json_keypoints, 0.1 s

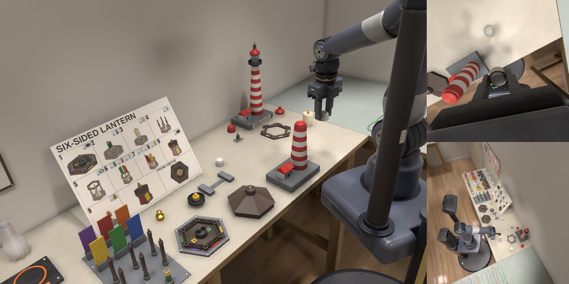R 328 59 186, 0 0 -100, 20 -98 0, 37. Base. Camera -595 733 772, 82 -25 -52, -34 -94 -8
{"arm": {"points": [328.2, 58.9, 305.6, 322.3, 86.3, 185.5, 333.9, 30.8, 185.7]}, "base": [0.0, 0.0, 0.000]}

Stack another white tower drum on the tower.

{"arm": {"points": [316.9, 95.2, 336.3, 311.5, 118.4, 216.4, 321.1, 72.5, 216.3]}, "base": [0.0, -0.1, 0.000]}
